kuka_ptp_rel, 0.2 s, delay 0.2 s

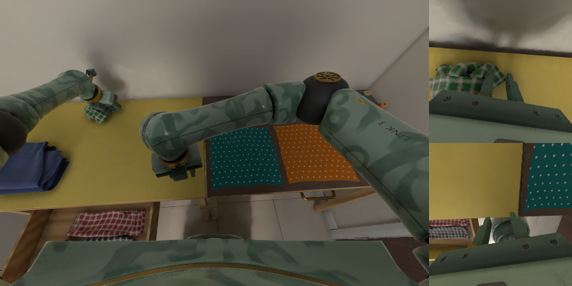R joints 88 -3 -98 102 109 -103 125, 327 90 858, 0 1 -100, 25 -97 0, 41. L joints 78 38 -87 36 104 -52 5, 684 451 779, 43 0 -90, -8 -100 -4, 24. Torso joints 284. Base. Head 0 58. Camera 157 0 1305, 53 0 -85, 0 -100 0

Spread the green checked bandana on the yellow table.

R: PTP_REL {A1 -0.03, A2 -0.02, A3 0.02, A4 -0.13, A5 0.02, A6 -0.01, A7 -0.10}
L: PTP_REL {A1 -0.24, A2 -0.53, A3 0.31, A4 -1.07, A5 0.29, A6 0.07, A7 -0.81}
